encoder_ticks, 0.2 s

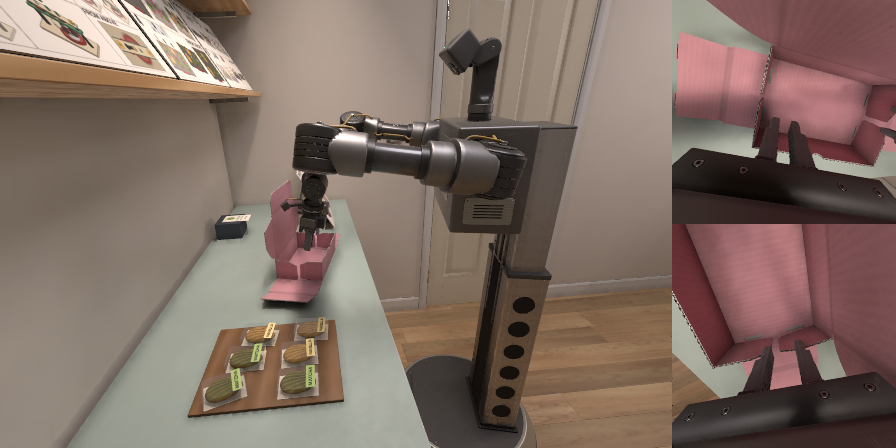R joints 100 11 -116 85 -65 6 -106, 584 -113 78, 11 0 -99, 99 1 11, 30. L joints 101 13 -107 99 -70 -3 -4, 546 82 112, 19 -5 -98, 0 -100 5, 14. Torso joints 756. Base. Camera 278 968 552, 18 -91 -37, -98 -17 -5
3186,2169,728,3014,1309,2117,841,30,3193,2196,827,3173,1251,2017,2000,14,756,0,0,2048

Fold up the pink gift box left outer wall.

3174,2180,722,3061,1332,2025,881,32,3194,2321,838,3200,1283,2051,1911,0,755,0,0,2048
